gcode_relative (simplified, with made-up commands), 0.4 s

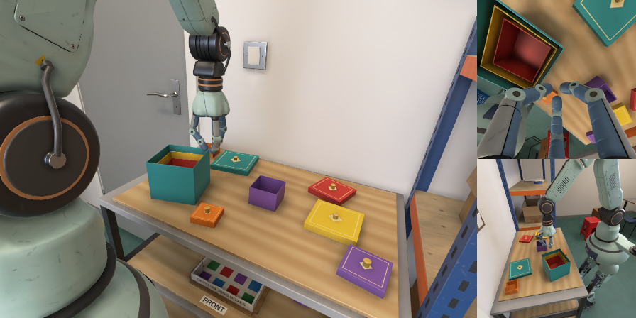R 397 -29 158, -1 0 -100, 17 -98 -1, 15, tips 0 -16 146, 14 7 146, -13 8 146. Base. Camera -174 -293 417, 86 28 -43, 32 -95 3

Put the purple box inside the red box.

G91 G1 X17.6 Y-79.5 Z-30.6 A0.2 B-0.3 C-11.0 S14.9
M100 (index) -1.8 -0.1 0.0
M100 (middle) 1.3 -1.1 0.0
